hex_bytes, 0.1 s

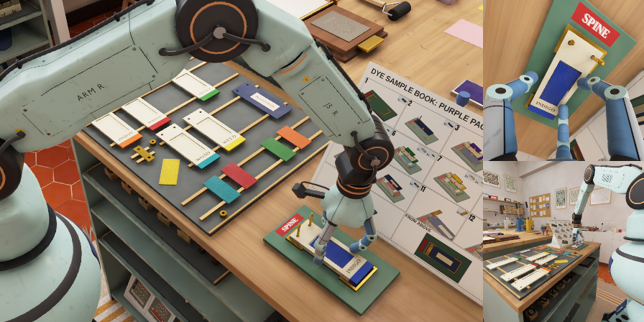R 209 842 648, -5 100 -3, 68 6 73, 65, tips 0 -54 149, 29 16 147, -30 17 146. Base. Camera 880, 2 70 72, 100 -3 0

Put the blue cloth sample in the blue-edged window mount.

8017FD7D48008008007A98007DE7F98008008007F8811810800800800
